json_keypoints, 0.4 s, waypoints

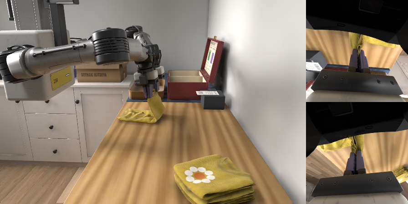R 481 -9 135, 13 -3 -99, 96 -24 13, 3. L 506 95 135, 13 -3 -99, -96 24 -13, 4. Base. Camera 573 -1026 427, -7 95 -31, 100 7 -1
{"right": {"points": [465.9, -5.1, 254.1, 469.6, -5.8, 133.6, 492.2, -11.4, 136.6]}, "left": {"points": [490.8, 98.5, 253.7, 494.2, 97.7, 133.2, 517.7, 91.8, 136.3]}, "base": [0.0, 0.0, 0.000]}

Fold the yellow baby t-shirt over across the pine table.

{"right": {"points": [416.6, 5.5, 243.2, 431.3, 1.8, 123.8, 450.3, -2.9, 127.9]}, "left": {"points": [441.8, 109.1, 243.0, 453.9, 105.9, 123.0, 478.6, 99.8, 128.4]}}
